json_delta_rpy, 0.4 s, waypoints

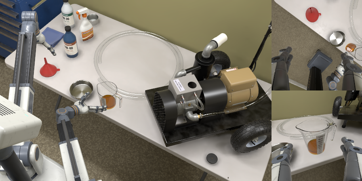R 605 177 123, 91 -23 -34, -25 -97 0, 126, tips 0 -75 146, 12 74 147, -12 74 147. L 580 515 356, 0 0 -100, 54 -84 0, 126, tips 0 75 145, 12 -74 147, -12 -74 147. Camera -203 -505 1554, 55 29 -79, 50 -86 4

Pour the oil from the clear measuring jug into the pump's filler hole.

{"right": {"position": {"x": 12.7, "y": -3.0, "z": -6.8}, "rotation": {"roll": 0.0, "pitch": 0.0, "yaw": 0.5}, "thumb": {"thumb_x": 0.0, "thumb_y": 0.2, "thumb_z": 0.1}, "index": {"index_x": 0.0, "index_y": -0.2, "index_z": 0.1}, "middle": {"middle_x": 0.0, "middle_y": -0.2, "middle_z": 0.1}}, "left": {"position": {"x": -0.1, "y": 0.0, "z": 0.3}}}
